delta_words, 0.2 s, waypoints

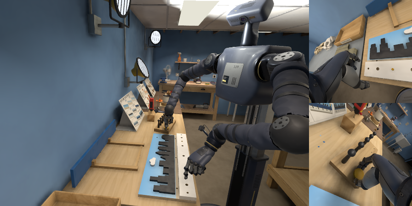R 121 571 1280, 0 100 0, 11 0 99, 33, tips 15 21 124, 24 69 125, 6 70 125, -10 40 62, -21 40 56. L 196 491 610, 0 100 0, 91 0 41, 52, tips 15 -1 125, 15 -92 126, 6 -44 74, -10 -40 66, -22 -39 60. Base. Camera 614, 1 27 96, 100 -4 0

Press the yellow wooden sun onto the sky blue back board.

R up 13 close 15t501514497i499493498m500492498r500500495l500501496 L right 0 cw 1 close 1t500500500i500499500m500500499r500499499l500500500 B500500500
